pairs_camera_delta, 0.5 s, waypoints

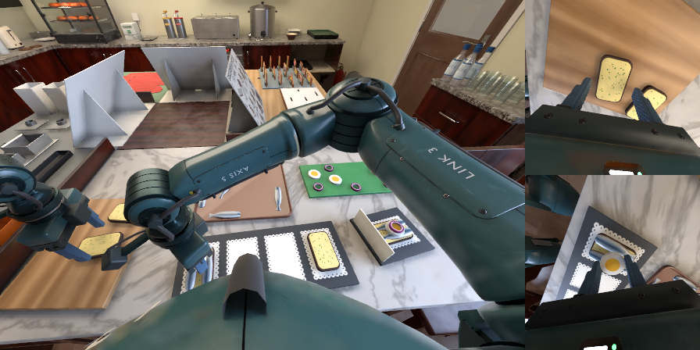R -144 178 390, -1 71 70, -76 -46 46, 41. L -403 150 434, 0 70 72, -22 -70 68, 74. Base. Camera 469, 0 -71 -71

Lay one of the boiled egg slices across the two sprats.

R: position x=-1 y=+18 z=+18 grip=+15 | L: position x=+0 y=+19 z=+18 rotation rx=-0.1 ry=+0.0 rz=+0.0 grip=-26 | base forward=+0 left=+0 turn_left=+0.0
